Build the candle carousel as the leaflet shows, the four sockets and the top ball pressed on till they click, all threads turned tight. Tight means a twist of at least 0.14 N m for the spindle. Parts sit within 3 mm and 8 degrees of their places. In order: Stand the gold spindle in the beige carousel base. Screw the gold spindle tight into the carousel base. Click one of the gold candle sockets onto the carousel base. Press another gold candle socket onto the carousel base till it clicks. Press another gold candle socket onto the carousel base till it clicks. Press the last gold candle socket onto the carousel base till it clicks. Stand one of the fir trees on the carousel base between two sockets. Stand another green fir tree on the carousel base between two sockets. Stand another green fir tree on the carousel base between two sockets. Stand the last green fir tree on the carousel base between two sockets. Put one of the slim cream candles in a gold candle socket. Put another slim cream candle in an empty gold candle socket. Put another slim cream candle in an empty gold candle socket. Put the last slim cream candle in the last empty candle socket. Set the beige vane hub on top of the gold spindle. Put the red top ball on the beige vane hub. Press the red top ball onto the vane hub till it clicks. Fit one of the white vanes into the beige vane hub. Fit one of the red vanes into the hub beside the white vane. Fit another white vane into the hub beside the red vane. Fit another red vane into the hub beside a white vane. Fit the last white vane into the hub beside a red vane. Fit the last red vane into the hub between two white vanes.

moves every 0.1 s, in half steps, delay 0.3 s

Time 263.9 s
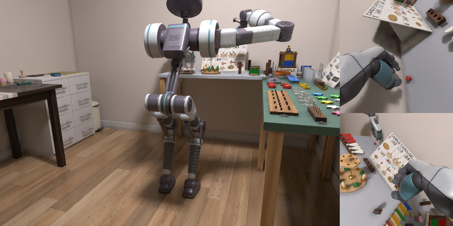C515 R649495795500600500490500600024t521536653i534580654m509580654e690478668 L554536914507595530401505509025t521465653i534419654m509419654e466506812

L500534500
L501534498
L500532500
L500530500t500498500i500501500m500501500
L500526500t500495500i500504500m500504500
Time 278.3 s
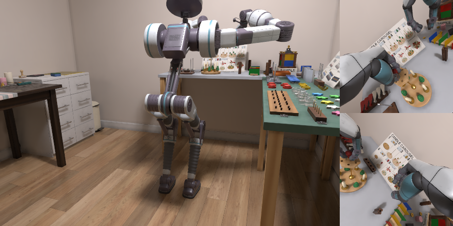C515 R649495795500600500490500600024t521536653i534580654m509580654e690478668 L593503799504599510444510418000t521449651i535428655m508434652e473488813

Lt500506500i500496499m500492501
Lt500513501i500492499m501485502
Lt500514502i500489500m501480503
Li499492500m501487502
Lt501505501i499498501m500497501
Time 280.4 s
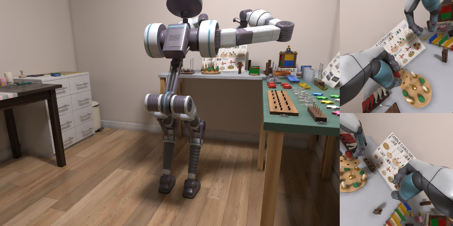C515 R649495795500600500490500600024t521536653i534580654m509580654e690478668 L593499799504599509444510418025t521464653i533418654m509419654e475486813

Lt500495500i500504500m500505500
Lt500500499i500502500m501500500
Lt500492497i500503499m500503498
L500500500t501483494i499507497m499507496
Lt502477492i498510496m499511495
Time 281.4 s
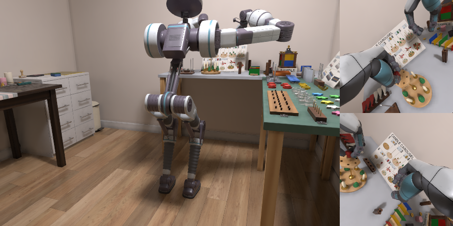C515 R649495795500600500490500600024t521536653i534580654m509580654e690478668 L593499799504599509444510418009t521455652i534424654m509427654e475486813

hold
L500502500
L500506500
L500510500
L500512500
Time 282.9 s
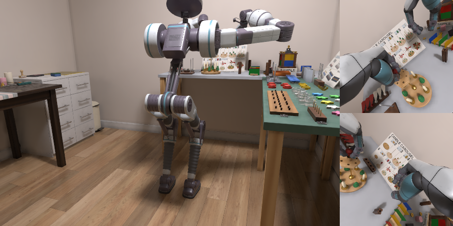C515 R649495795500600500490500600024t521536653i534580654m509580654e690478668 L593500799504599509444510418000t521449651i533427654m508433652e475487813

L499500502498500499500
L499504502496500500500
L499506502491500501500
L499508502491500501500e496506500
L499506504494500500500e494502500
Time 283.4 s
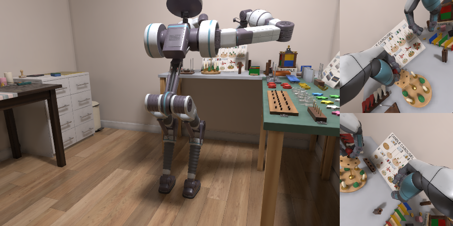C515 R649495795500600500490500600024t521536653i534580654m509580654e690478668 L593500799504600509444510418000t522450651i534427654m508433652e475486813

L499506502
L500506500498500499500
L500506500t501491498i498509497m500501500
L500506500
L500506500
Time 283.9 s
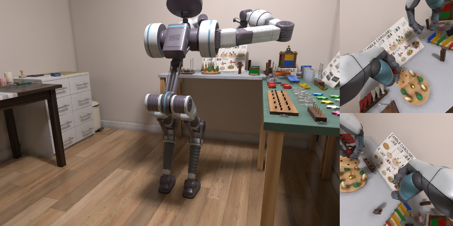C515 R649495795500600500490500600024t521536653i534580654m509580654e690478668 L593501800504600503444505417000t522450651i534427654m508433652e474488813

L500506500
L500506500t502490497i498510497m501502500
hold
hold
L500500500t502486495i497512496m500503499
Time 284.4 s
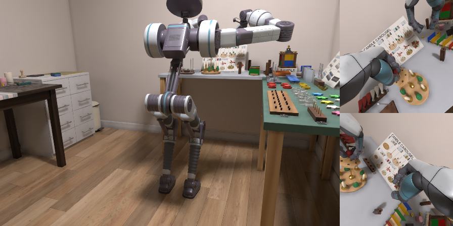C515 R649495795500600500490500600024t521536653i534580654m509580654e690478668 L593503800504600503444505417000t521450652i534428654m508433653e474489813

hold
Lt502485495i497513496m500504499
hold
hold
hold
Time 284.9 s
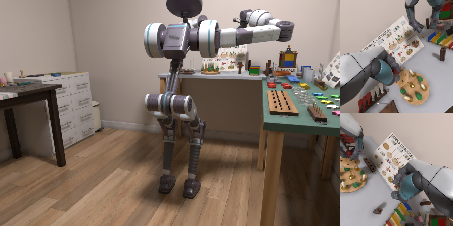C515 R649495795500600500490500600024t521536653i534580654m509580654e690478668 L593503800504600503444505417000t522450652i534428654m509433653e473489813

L503502499t501492497i498507497m500502499
L501504498t500499500i500501500m500500499
L501504498t500501500i500499500m500499500
L501502498
L502496501t500501500i500499500m500498501
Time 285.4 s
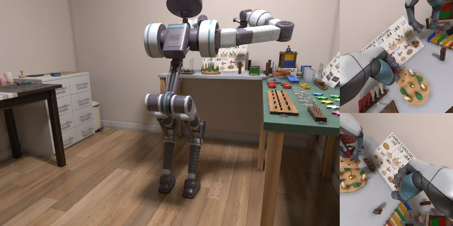C515 R649495795500600500490500600024t521536653i534580654m509580654e690478668 L593503800504600503444505417000t522450652i534428655m509434653e473489813

L504490501
L505480504t500504500i499496500m500494501
L503474503t500511500i499492499m500487501
L501470503t500515500i500488499m500482500
L500472500i500491499m500488500
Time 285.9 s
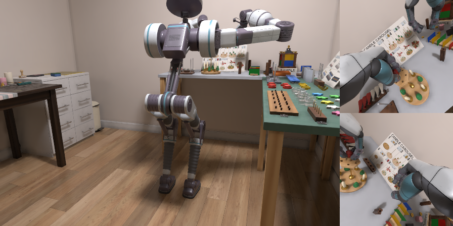C515 R649495795500600500490500600024t521536653i534580654m509580654e690478668 L593502800504600503444504417003t521452653i535425655m509433653e474489813

L500476500i500497500
L500482500i499501501m500500501
hold
hold
Li500501500
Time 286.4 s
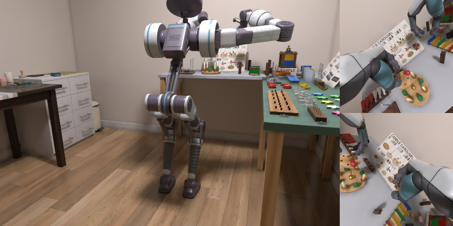C515 R649495795500600500490500600024t521536653i534580654m509580654e690478668 L594495800504600503444505417032t521467653i534414654m509415654e475485813

hold
hold
hold
hold
hold
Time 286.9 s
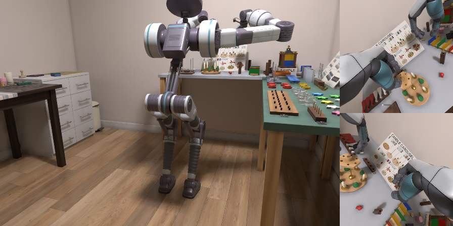C515 R649495795500600500490500600024t521536653i534580654m509580654e690478668 L594494800504600503444504417032t521468653i533416655m509416655e476484813

hold
hold
hold
hold
hold
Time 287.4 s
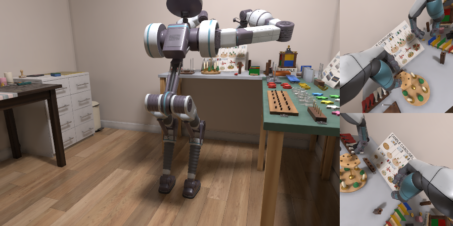C515 R649495795500600500490500600024t521536653i534580654m509580654e690478668 L594494800504600503444504417032t521468653i533416655m509416655e476484813

hold
hold
hold
hold
hold
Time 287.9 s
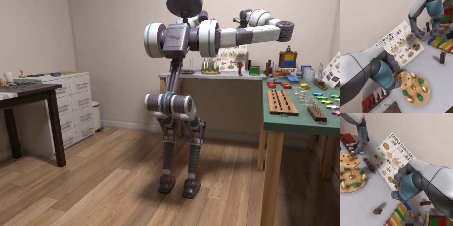C515 R649495795500600500490500600024t521536653i534580654m509580654e690478668 L594494800504600503444504417032t521468653i533416655m509416655e476484813

hold
hold
hold
hold
hold
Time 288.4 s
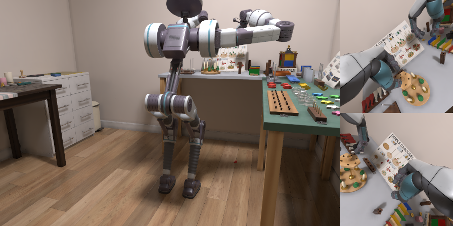C515 R649495795500600500490500600024t521536653i534580654m509580654e690478668 L594494800504600503444504417032t521468653i533416655m509416655e476484813

hold
hold
hold
hold
hold
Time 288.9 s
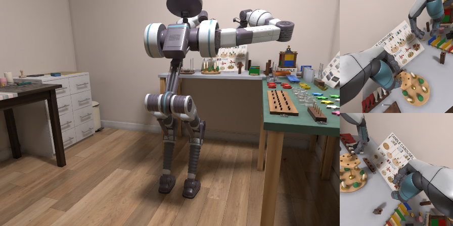C515 R649495795500600500490500600024t521536653i534580654m509580654e690478668 L594494800504600503444504417032t521468653i533416655m509416655e476484813

hold
hold
hold
hold
hold
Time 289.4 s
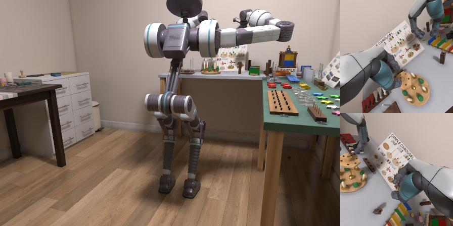C515 R649495795500600500490500600024t521536653i534580654m509580654e690478668 L594494800504600503444504417032t521468653i533416655m509416655e476484813

hold
hold
hold
L487500495500506500500t500501501i500499500m500499500
L474500490500512500500
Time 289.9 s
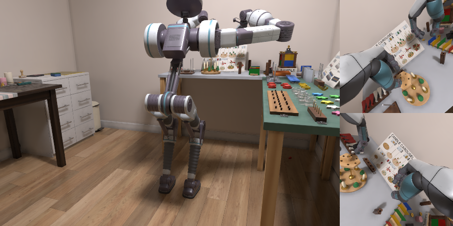C515 R649495795500600500490500600024t521536653i534580654m509580654e690478668 L594494800504600503444504417032t521468653i533416655m509416655e476484813

L457498484500520500500
L444498479499526502500e439510498
L431498474499532502500e420512495
L422500468499536502500
L417500466497538501500
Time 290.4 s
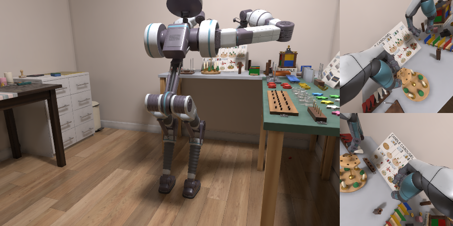C515 R649495795500600500490500600024t521536653i534580654m509580654e690478668 L588494798504600503436505423034t521469654i533415655m509415655e470486813

L414500467497538503500
L414502467497538503500
L417504466497540503500
L417504466497540501500
L416504468497540503500e407518469
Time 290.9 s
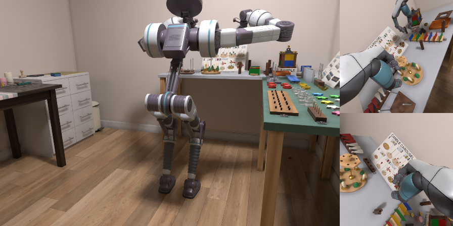C515 R649495795500600500490500600024t521536653i534580654m509580654e690478668 L567494790503600502415503447034t521469654i533415655m509415655e448491811

L416506468499538504500e412518466
L419506467499538504500e419518465
L428506470497534503500
L436506476497530503500
L451504481497522503500
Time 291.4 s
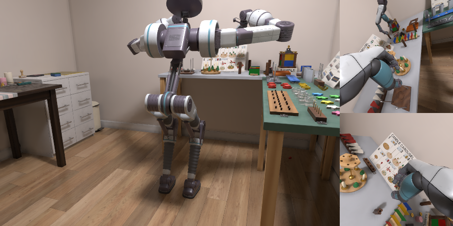C515 R649495795500600500490500600024t521536653i534580654m509580654e690478668 L546496781502600502402502479034t521469654i533415655m509415655e425497804

L465504486497516501500
L481502493497510501500
L493500497
hold
hold
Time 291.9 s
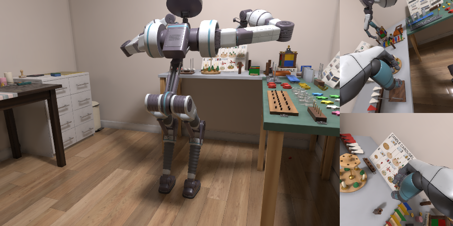C515 R649495795500600500490500600024t521536653i534580654m509580654e690478668 L533497776501600501400501500034t521469654i533415655m509415655e411500796

L505504493500506500500
L509506486500512500500
L517510479500520500500
L523512473500526500500
L531516465500532500500
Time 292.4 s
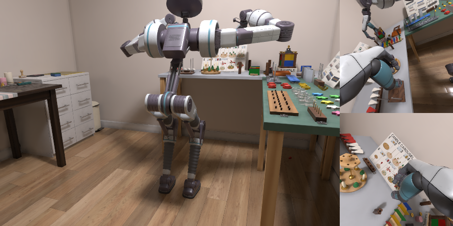C515 R649495795500600500490500600024t521536653i534580654m509580654e690478668 L533497775500600500400500503034t521469654i533415655m509415655e411501796

L532518461500536500500
L534520457500540500500
L534518457500540500500
L535518458498540499500
L535518460497538501500e567518521
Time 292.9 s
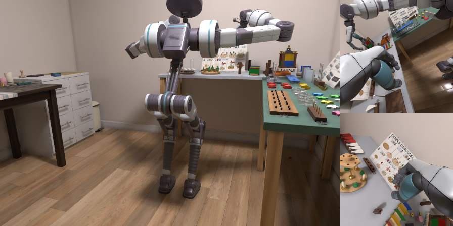C515 R649495795500600500490500600024t521536653i534580654m509580654e690478668 L540501766500600501404500529034t521469654i533415655m509415655e421505801

L531518463499534502500
L525512467500530500500
L521510474500524500500
L513508482498518499500
L508504490
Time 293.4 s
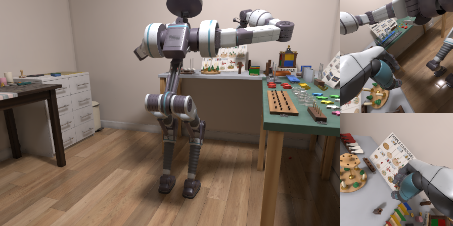C515 R649495795500600500490500600024t521536653i534580654m509580654e690478668 L548506756499600500419499559034t521469654i533415655m509415655e438510807

hold
L500500500
hold
hold
B495502500
B486505500
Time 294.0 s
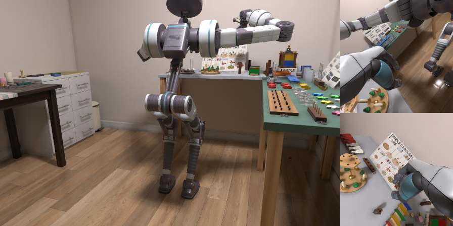C515 R649495795500600500490500600024t521536653i534580654m509580654e690478668 L550507753500600500426500567034t521469654i533415655m509415655e446513808

B474510500
B463514501
L494496493503500499500 B454517501
B447519501
B441522500
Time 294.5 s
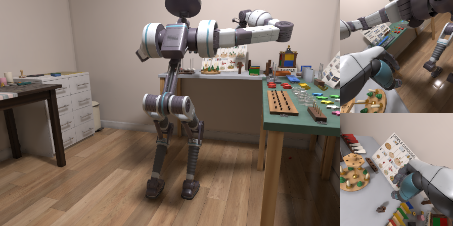C515 R645495790500600500490500600024t521536653i534580654m509580654e686478664 L546507748499600499426500567034t521469654i533415655m509415655e442513804

B436523500
B434524501
B433524501
B435524501
B438523500
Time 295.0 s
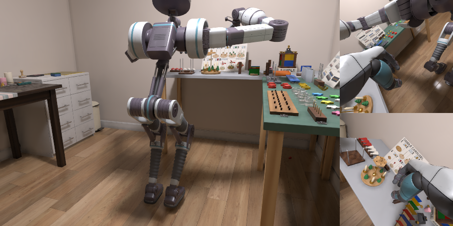C515 R624495766500600500490500600024t521536653i534580654m509580654e667478642 L525507724500600500426500567034t521469654i533415655m509415655e423513781

B443522501
B449519501
B458516501
B467512500
B477508500
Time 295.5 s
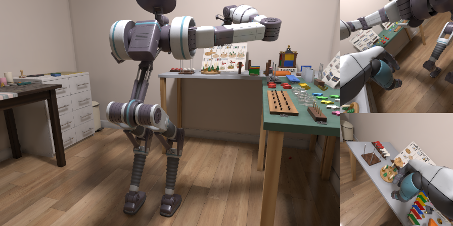C515 R601494740500600500490500599024t521536653i534580654m509580654e644478616 L503507698500600500426500567034t521469654i533415655m509415655e400513755

B488504500
hold
hold
hold
hold
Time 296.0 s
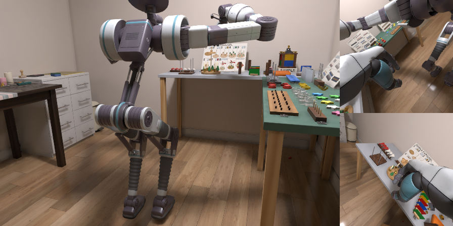C515 R591494730501600500490500599024t521536653i534580654m509580654e634478604 L493507687500600501426500567034t521469654i533415655m509415655e389513742

hold
L499504502500494500500 B500500500
L501510509500488500500
L502514516500480500500
L504516519500476500500
